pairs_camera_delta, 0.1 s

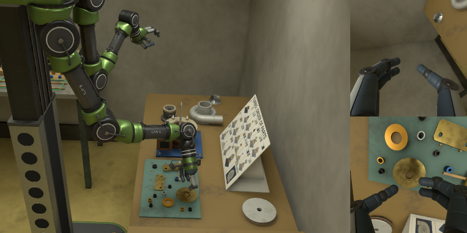R 54 289 1651, -4 85 53, -34 -51 79, 38, tips 0 -28 130, 12 27 131, -12 27 131. L -110 -406 2063, 62 -1 78, -42 84 34, 35, tips 0 26 145, 12 -25 146, -12 -26 147. Base. Camera 1184, 4 -85 -53

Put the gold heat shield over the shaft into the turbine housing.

R: position x=-3 y=+17 z=+11 grip=+1 thumb thumb_x=+0 thumb_y=+0 thumb_z=-1 index index_x=+0 index_y=+0 index_z=+0 middle middle_x=+0 middle_y=+0 middle_z=+0 | L: position x=+0 y=+0 z=+0 grip=+1 thumb thumb_x=+0 thumb_y=+0 thumb_z=+0 index index_x=+0 index_y=+0 index_z=+0 middle middle_x=+0 middle_y=+0 middle_z=+0 | base forward=+0 left=+0 turn_left=+0.0
